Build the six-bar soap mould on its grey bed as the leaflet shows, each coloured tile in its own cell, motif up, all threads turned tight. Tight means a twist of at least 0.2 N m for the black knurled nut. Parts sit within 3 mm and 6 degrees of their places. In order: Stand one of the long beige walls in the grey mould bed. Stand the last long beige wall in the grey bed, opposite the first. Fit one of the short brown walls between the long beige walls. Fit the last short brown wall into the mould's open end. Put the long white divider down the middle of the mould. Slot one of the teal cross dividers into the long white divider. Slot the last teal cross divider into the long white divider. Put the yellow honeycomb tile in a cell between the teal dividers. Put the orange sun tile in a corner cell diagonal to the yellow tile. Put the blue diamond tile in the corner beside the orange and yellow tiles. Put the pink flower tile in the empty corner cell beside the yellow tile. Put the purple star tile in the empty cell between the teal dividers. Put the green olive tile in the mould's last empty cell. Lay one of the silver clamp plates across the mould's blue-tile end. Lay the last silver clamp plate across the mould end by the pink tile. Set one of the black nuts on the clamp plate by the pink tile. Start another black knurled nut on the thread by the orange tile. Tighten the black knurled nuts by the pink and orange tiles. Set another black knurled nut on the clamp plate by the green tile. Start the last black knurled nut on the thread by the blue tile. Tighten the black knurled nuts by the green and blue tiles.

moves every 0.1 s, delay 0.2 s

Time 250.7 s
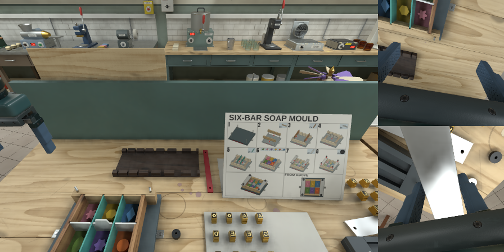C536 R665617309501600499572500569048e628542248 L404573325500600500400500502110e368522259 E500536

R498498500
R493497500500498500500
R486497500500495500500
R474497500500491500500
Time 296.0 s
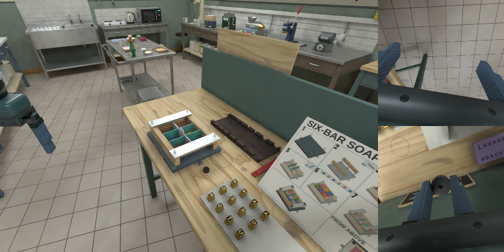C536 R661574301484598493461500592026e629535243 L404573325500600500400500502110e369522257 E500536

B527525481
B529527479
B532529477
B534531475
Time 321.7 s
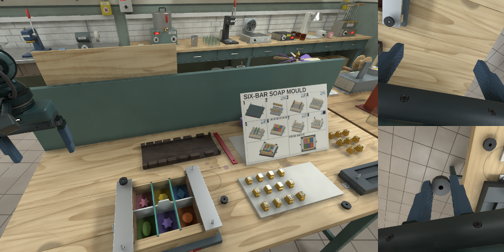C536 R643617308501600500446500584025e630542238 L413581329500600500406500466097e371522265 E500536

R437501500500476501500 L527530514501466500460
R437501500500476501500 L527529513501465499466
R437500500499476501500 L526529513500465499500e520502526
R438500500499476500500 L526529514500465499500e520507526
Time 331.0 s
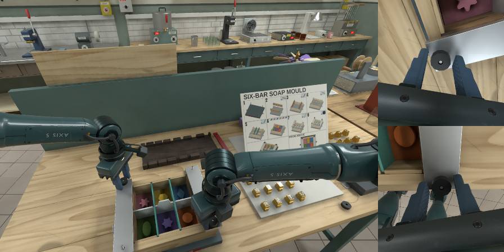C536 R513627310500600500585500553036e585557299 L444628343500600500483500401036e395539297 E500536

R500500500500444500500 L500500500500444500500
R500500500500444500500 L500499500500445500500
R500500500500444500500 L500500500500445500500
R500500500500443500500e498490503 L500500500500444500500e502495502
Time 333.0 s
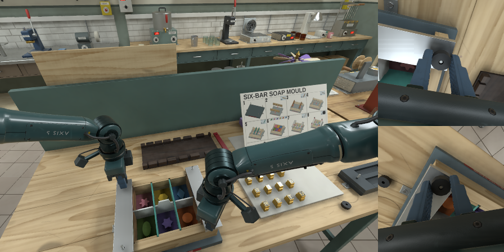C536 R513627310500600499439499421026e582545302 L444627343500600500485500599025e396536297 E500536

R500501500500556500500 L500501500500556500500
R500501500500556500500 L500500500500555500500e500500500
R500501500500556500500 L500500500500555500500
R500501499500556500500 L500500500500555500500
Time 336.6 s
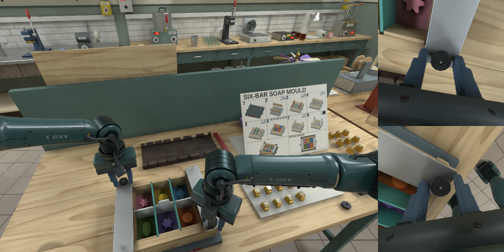C536 R513628310500600499588500453036e586563297 L444628343500600500407500465036e394541296 E500536

R500500500500444500500 L500500500500445500500e502497501
R500500500500444500500e499489503 L500500500500445500500
R500499500500444500500 L500499500500445500500e500497500
R500499501500444500500 L500499500500445500500
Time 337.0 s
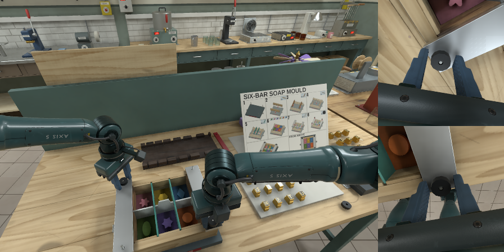C536 R513627310500600500594500534036e585558298 L444627343500600500463500407036e395540296 E500536

R500501499499444500500 L499502499500444500500
R500500500500444500500 L500500501500444500500
R500500500500444501500e498490502 L501500500500445500500e501497501
R500500500500444500500 L501500499500445500500
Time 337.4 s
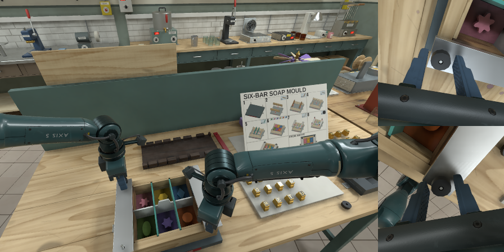C536 R513628310500600500538500592036e585555299 L444627343500600499543499410036e395540296 E500536

R500499500500444500500 L500500500500444500500
R500500500500444500500 L499501500500444500500
R500500500500444500500 L500500500500445500500e502495501
R500500500500444500500 L500500500500445500500
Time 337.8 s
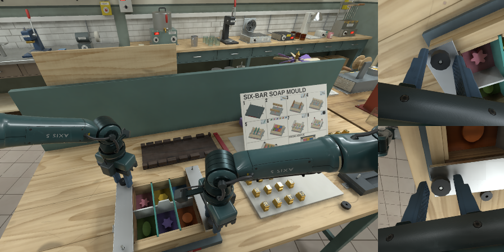C536 R513628310500600500457500590036e584551300 L444628343501600500595499470036e395540296 E500536

R500500500500444500500 L500499500500445500500
R500500500500443500500e496491502 L500500500499444500500
R500500500500444499500 L500500500499444500500
R500500500500444499500 L500500500500444500500
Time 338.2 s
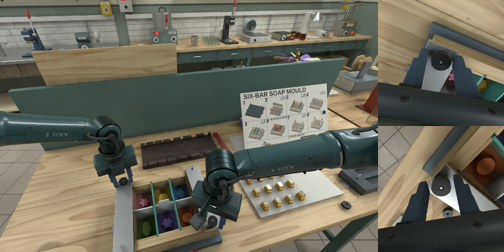C536 R513628310499600500404499529036e583548301 L444627343501600500587500549036e395538297 E500536

R500500500500444500500 L500500500500445500500
R500500500500444500500 L500500500500445500500e502495501
R500500500500444500500 L500500500500444500500
R500500500500452500464 L500500500500453500464
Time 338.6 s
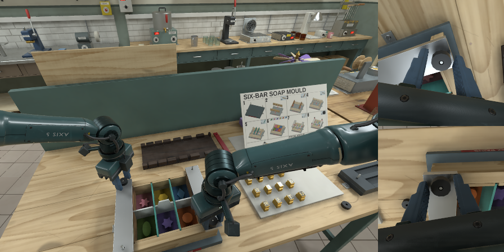C536 R513628310500600500414500449036e582545302 L444628343501600500523500597036e396538297 E500536

R500500500500490500500 L500500500500491500500
R500500500500532500500e499501500 L500500500500531500500
R500500500500552500500 L500500500500551500500
R500500500500556500500 L500500500500556500500
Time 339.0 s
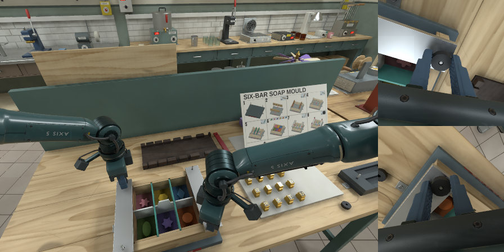C536 R513628310499600500454500411026e582544302 L444628343501600500469500595025e396536297 E500536

R500500500500556500500 L500500500500556500500
R500500500500556500500 L500500500500555500500e500500500
R500500500500556500500 L500500500500555500500
R500500500500557500500 L500500500500556500500
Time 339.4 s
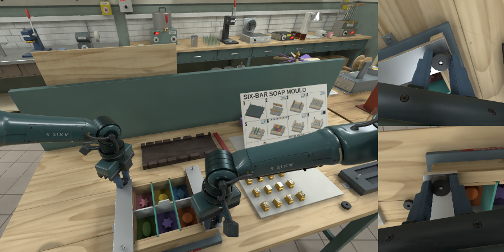C536 R513628310500600500404500471026e582546301 L444628343501600500546500589024e395538297 E500536

R500500500500557500500e501506499 L500500499500556500500
R500500500500556501500 L500500499501556500500
R500500500500556501500 L500500499501556500500
R500500500500556500500 L500500499500555500500e500500500
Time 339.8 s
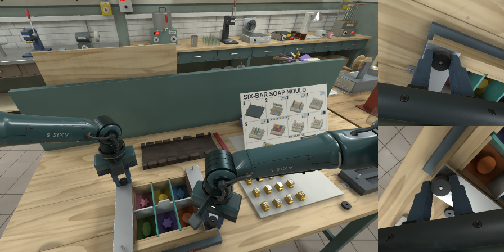C536 R513628310500600500414500551026e583549301 L444628343501600499596500527024e395539297 E500536

R500500500500556500500 L500500499500555500500
R500500500500557500500 L500500499500556500500
R500500500500557500500e500505499 L500500499500556500500
R500500500500556500500 L500500499500555500500
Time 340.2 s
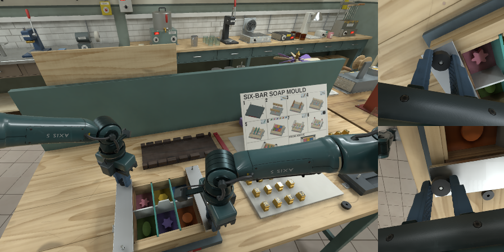C536 R513628310500600500480500598026e584553300 L444628343501600500586499448024e395540296 E500536

R500500500500556500500 L500500499500555500500
R500500500500556500500 L500500500500556500500e500499500
R500500500500556500500 L500500500500556500500
R500500500500556500500 L500500500500556500500
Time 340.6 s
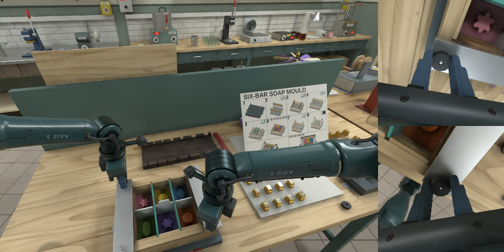C536 R513628310500600500559500581026e585555299 L444628343500600499520499402024e394541296 E500536

R500500500500556500500 L500500500500555499500
R500500500500556500500 L500500500500555499500
R500500500500556500500 L500500500500555500500e499499500
R500500500500556500500 L500500500501556500500
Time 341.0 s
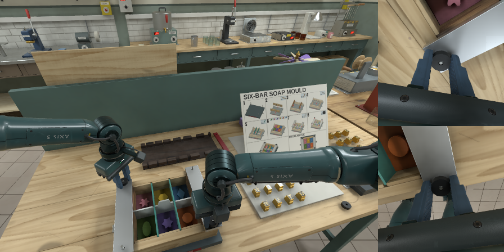C536 R513628310500600500599500511026e586560298 L444628343500600499442500419024e394541296 E500536

R500500500500557500500e500507498 L500500500501556499500
R500500500500556500500 L500500500500555499500
R500500500500556500500 L500500500500555500500
R500500500500552500500 L500500500500552500500e500499500
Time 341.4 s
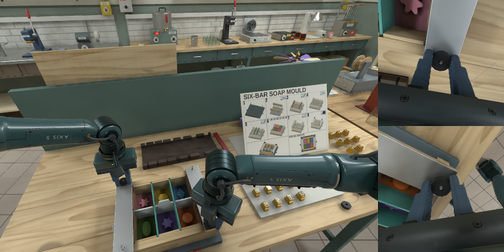C536 R513628310500600500574500433026e586564296 L444628343500600499401500488024e394542296 E500536

R500500500500533500500 L500500500500533500500
R500500500500512500500 L500500500500512500500
R500500500500502500500
hold
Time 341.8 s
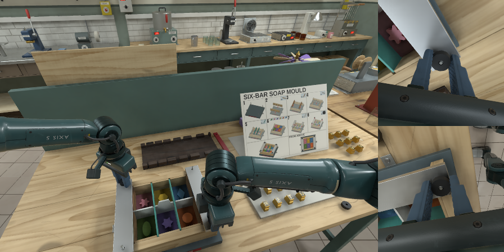C536 R513628310500600500515500401026e586568295 L444628343500600499415501553024e394542296 E500536

R500500500500496500510 L500500500500496500512
R500500500500477500500 L500500500500477500500
R500500500500456500500 L500500500500457500500
R500500500500446500500 L500500500500447500500
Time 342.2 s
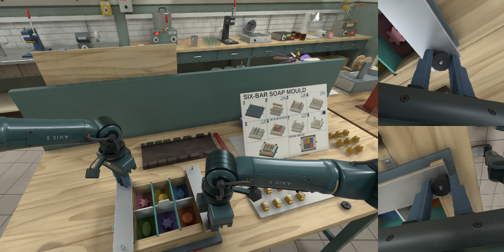C536 R513628310500600500515500401028e586568295 L444628343500600499415501553024e394542296 E500536

R500500500500444500500 L500500500500445500500e501498500
R500500500500444500500e499487505 L500500500500444500500
R500500500500444500500 L500500500500445500500
R500499500500444500500 L500499500500445500500
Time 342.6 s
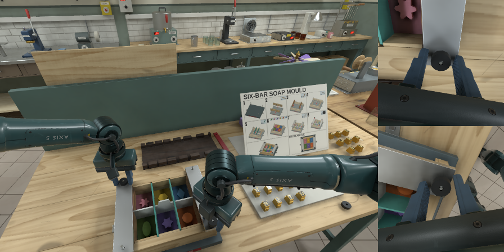C536 R513628310500600500577500436036e586564296 L444627343500600499401500484036e394541296 E500536

R500501499500444500500 L500501499500444500500
R500499500500444500500 L500500500500444500500
R500500500500444500500 L500500500500445500500e501497501
R500500500500444500500 L500500500500445500500
